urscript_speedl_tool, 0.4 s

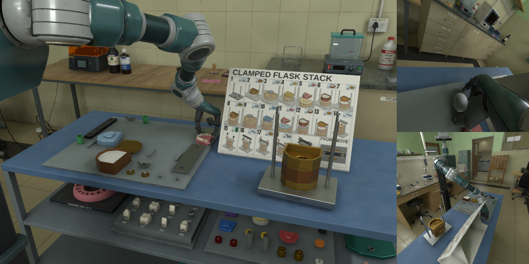R 27 524 1175, 0 100 0, 90 0 44, 38, tips 15 10 125, 15 83 125, 6 43 74, -10 40 66, -22 39 59. Base. Camera 1397, -1 41 91, 100 2 0

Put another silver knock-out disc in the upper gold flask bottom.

speedl(in_tool([-0.001, 0.001, -0.001, 0.00, 0.00, 0.00]), a=5)
rq_move(176)
set_thumb([0.000, 0.016, 0.000])
set_index([0.000, -0.014, 0.000])
set_middle([0.000, 0.000, 0.000])
set_ring([0.000, 0.000, 0.000])
set_little([0.000, 0.000, 0.000])
set_base([0.000, 0.000, 0.000])
